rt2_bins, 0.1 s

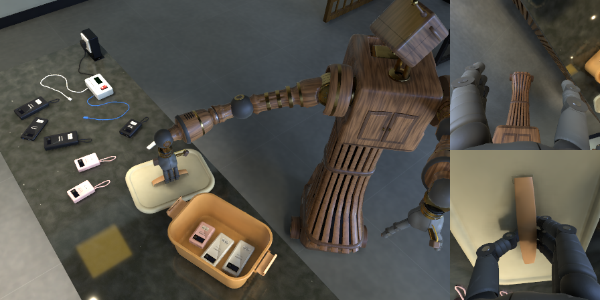R 311 -863 25, 4 3 -100, 83 55 5, 6, tips 0 -11 142, 23 14 145, 0 13 145, -23 14 145. L 686 -13 389, 0 0 -100, 0 -100 0, 126, tips 0 76 145, 23 -74 147, 0 -74 147, -23 -74 147. Camera 1371 -515 1502, -64 -7 -76, -13 99 3

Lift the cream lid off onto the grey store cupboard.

0 128 128 128 128 128 128 207 128 126 129 128 128 128 128 128 128 128 128 128 128 128 128 128 128 128 0 128 128 128 128 128 128 128 128 128 128 128 128
